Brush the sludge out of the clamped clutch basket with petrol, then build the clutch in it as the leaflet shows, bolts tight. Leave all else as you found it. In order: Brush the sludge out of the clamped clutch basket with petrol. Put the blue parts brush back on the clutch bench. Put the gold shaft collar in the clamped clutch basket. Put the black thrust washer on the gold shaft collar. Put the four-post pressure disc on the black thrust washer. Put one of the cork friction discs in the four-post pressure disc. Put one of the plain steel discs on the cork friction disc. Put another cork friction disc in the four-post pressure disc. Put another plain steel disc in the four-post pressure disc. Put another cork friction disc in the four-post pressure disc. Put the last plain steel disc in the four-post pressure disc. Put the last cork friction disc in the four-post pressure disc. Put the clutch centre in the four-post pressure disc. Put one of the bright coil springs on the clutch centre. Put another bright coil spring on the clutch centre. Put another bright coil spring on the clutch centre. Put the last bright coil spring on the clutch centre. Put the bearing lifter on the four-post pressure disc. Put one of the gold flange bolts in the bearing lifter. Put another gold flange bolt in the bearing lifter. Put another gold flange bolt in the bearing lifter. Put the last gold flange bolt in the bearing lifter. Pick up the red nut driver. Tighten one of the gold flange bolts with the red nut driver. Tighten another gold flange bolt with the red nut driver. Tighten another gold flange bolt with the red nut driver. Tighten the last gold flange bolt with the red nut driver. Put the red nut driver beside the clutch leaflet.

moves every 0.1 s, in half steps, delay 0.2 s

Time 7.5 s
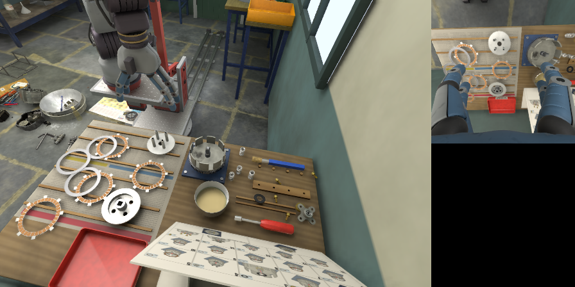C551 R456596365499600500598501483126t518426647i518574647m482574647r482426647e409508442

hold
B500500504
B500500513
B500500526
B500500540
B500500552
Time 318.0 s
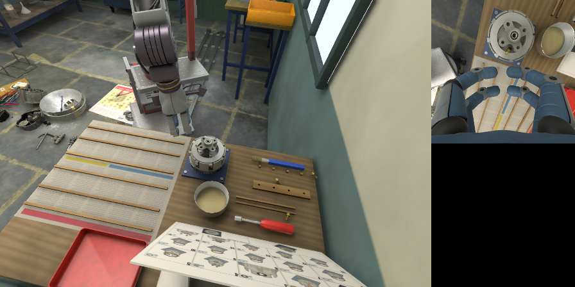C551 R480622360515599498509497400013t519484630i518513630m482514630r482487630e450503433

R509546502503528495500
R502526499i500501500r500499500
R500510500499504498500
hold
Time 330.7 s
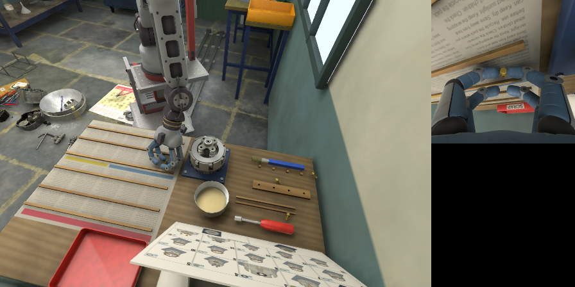C551 R459658351476588458587500450010t519487630i518513630m482513631r482487631e461518414

Ri500501500m500495500r500505500
Rm500495500r500505500
Rt500502500i500497499m500498499r500502499
Rt500504499i500495498m500497497r500502497
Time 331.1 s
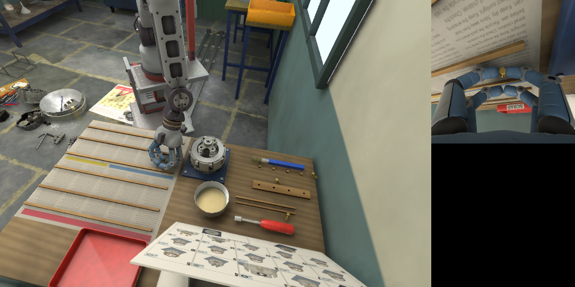C551 R459658351476588458587500450010t519486630i518512630m482507631r482492631e461518414

Rr500502497
R502496499r500503498
R502488499t500502500i500496499m500498499r500502499
R500480500
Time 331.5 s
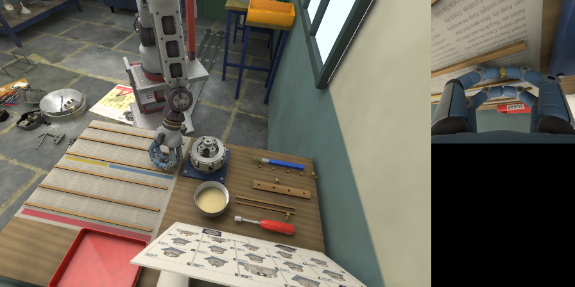C551 R459658351476588458587500450007t519488630i518511630m482506630r482493630e461518413

R500478500
R500484500
hold
hold
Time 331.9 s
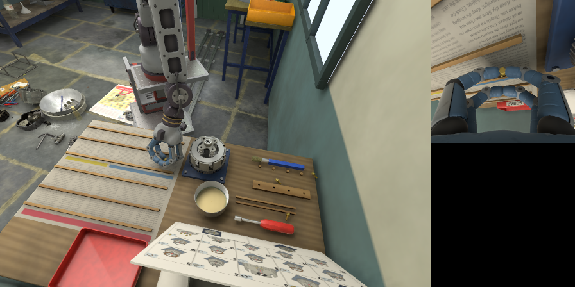C551 R460654351476588458587500450007t519488631i518511631m482506630r482493630e460516416

R500500500
hold
R500494500503500497500
R504484501509502489500t500503498
R508476498512504484500r500503499
R510474497513506481500
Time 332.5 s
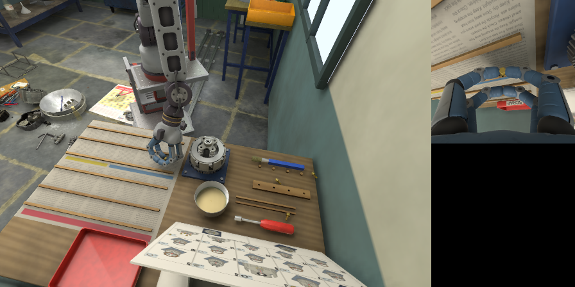C551 R460654351476588459587500450007t519488631i518511631m482506630r482493630e460515417

R510476499515506481500i500496498
R514474498516504483500
R518476497516504483500
R520478498515504481500
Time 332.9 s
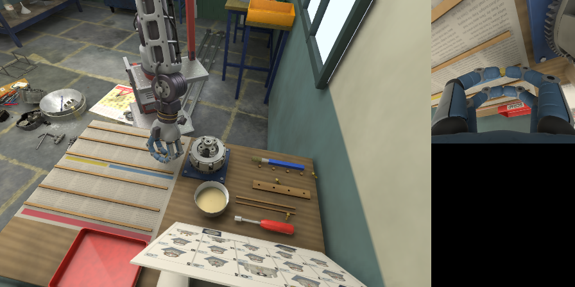C551 R462649351487594469584494446007t519488630i518511631m482506630r482493630e455511420

R519478501515506481500
R519478501518506482500
R522474498519506480500
R539462499532510468500
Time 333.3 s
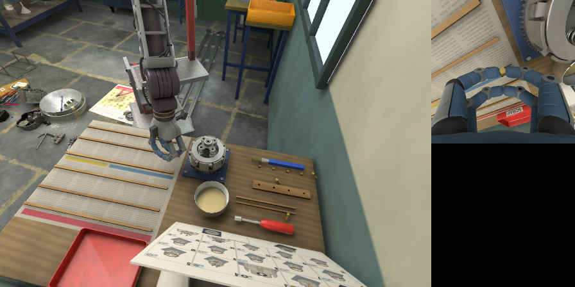C551 R466644352498598480581490442007t519488630i518511631m482506630r482493630e452510422

R558448498547514455500
R572446496556516448500i500495497m500497498r500503498
R572450498559516447500t500503499i500494497m500496498r500504498
R566466497563514450500t500504498i500493496m500495497r500505497
